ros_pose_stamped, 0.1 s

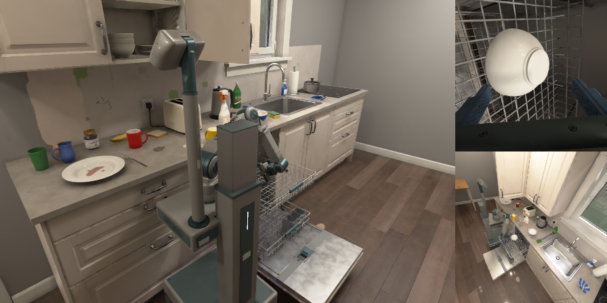R 183 -483 677, 76 5 -64, 64 3 77, 110. Base. Camera -805 620 1508, 69 -60 -40, -66 -75 -1
pose: {position: {x: 0.1833, y: -0.4826, z: 0.6767}, orientation: {x: 0.624, y: 0.658, z: 0.308, w: 0.289}}
gripper: {position: 0.1096}
base: {forward: 0.0000, left: 0.0000, turn_left: 0.000}

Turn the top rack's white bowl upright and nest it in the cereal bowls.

pose: {position: {x: 0.1905, y: -0.4651, z: 0.6495}, orientation: {x: 0.623, y: 0.658, z: 0.308, w: 0.289}}
